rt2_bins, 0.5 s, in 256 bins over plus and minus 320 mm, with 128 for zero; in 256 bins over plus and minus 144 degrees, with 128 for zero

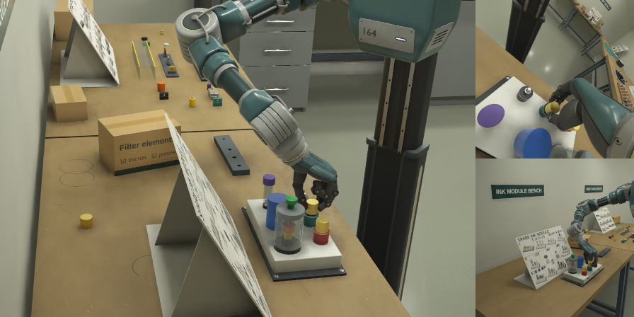R 359 19 87, 0 -1 -100, -82 57 0, 17, tips 14 31 124, 23 64 125, 5 64 125, -10 42 56, -22 42 51. Base. Camera 1503 671 803, -72 -54 -43, -61 79 5

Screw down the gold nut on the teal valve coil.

0 128 128 128 128 128 89 201 127 120 130 128 132 129 128 132 129 128 128 128 128 128 128 128 128 128
